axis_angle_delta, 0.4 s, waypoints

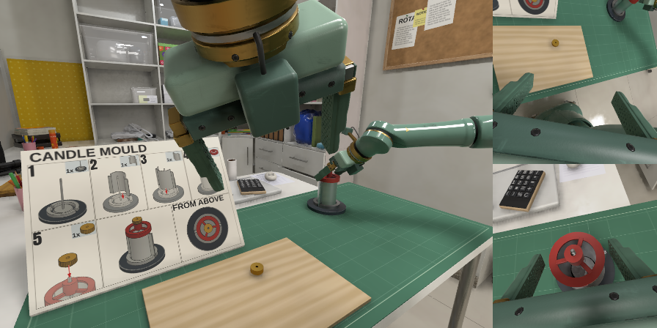R 670 -394 875, 73 -5 -69, -7 -100 0, 90. L 385 130 1053, 35 -52 -77, -51 -80 31, 110. Camera 213 289 1105, 78 -58 -24, -59 -80 0

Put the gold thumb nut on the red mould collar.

right position: -0.6 0.1 0.6; rotation: 0.42 -0.82 -0.39 0.1
